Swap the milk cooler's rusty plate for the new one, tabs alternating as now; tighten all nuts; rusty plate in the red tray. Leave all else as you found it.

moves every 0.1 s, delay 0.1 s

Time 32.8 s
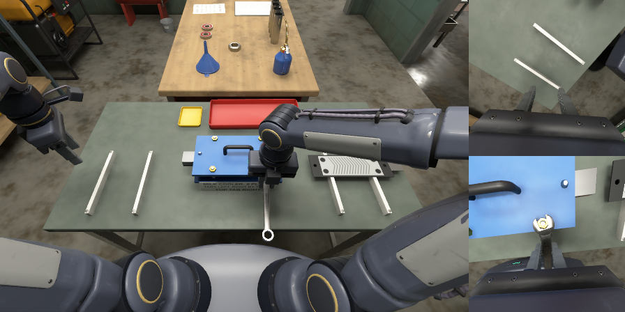C555 R520632319500600499600500501019e573536276 L395613330500600500550500413045e418535258 E500555

R510499502501479500500
R509499502500481499500
R506499501500489499500
hold
R502499500501499500500
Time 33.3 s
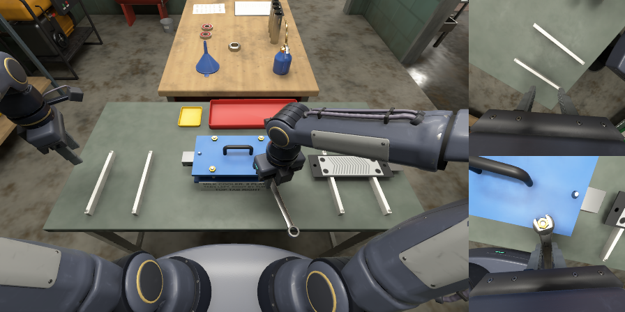C555 R523632319500600499595500532019e575536274 L395613330500600500550500413045e418535258 E500555

hold
hold
R500499500500502500500
R500499499500503500500
R503499495
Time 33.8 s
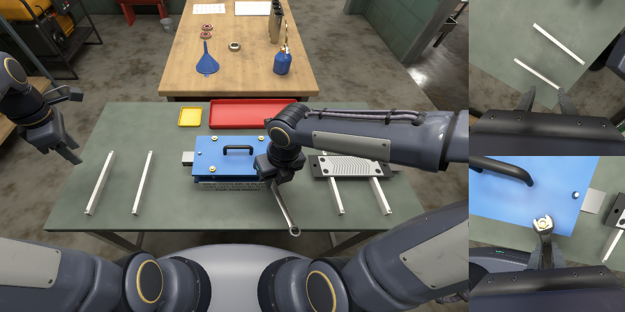C555 R523632319500600500595500532019e575536274 L395613330500600500550500413045e418535258 E500555

R506499490
R508497488500501500500
R508494488
R506488491
R502481494500502499500
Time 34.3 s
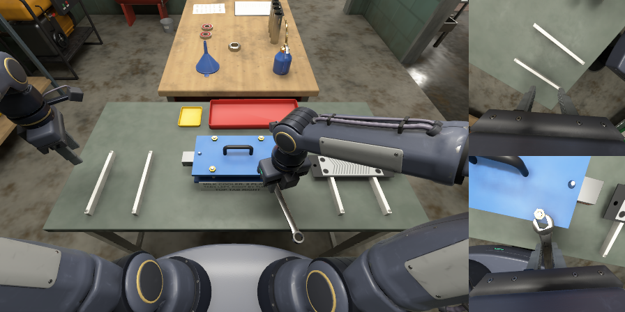C555 R526631315499600500595501530019e576535268 L395613330500600500550500413045e418535258 E500555

R491471496500511499500
R480468496500521500500
R467478494500532500500
R456491491500541500500
R451498491500544500500
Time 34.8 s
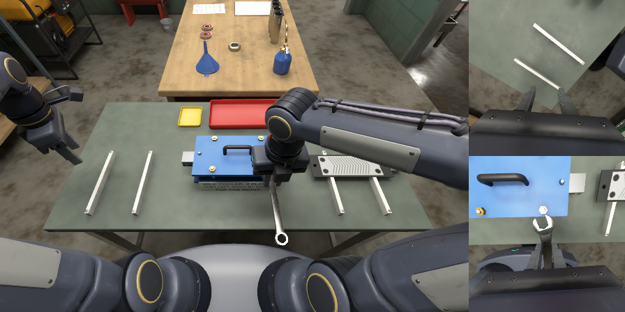C555 R518619313500600500600500499019e575534266 L395613330500600500550500413045e418535258 E500555

R450500491500545501500
R450500490500545501500
R451499490500545500500
R452501491500546500500
R456505491500545501500
